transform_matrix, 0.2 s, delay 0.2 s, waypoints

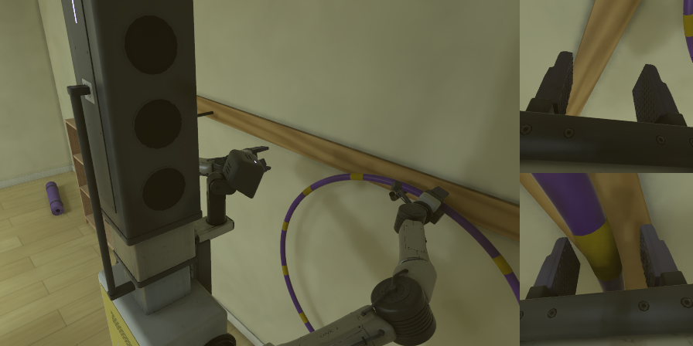R 792 -255 1473, 100 4 0, 1 -27 96, 62. L 538 252 1499, 100 1 0, 0 -23 -97, 62. Base. Camera -236 -583 1989, 61 67 -43, 75 -66 4
right matrix: -0.043 0.013 0.999 0.792 0.963 -0.265 0.045 -0.255 0.266 0.964 -0.001 1.473; gripper: 0.062
left matrix: 0.006 0.003 1.000 0.538 -0.974 -0.227 0.007 0.252 0.227 -0.974 0.002 1.499; gripper: 0.062
base: 0.000 0.000 0.000

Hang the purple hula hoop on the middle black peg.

right matrix: -0.044 0.014 0.999 0.713 0.963 -0.264 0.046 -0.259 0.265 0.964 -0.002 1.473
left matrix: 0.010 -0.002 1.000 0.537 -0.971 -0.238 0.009 0.251 0.238 -0.971 -0.004 1.499
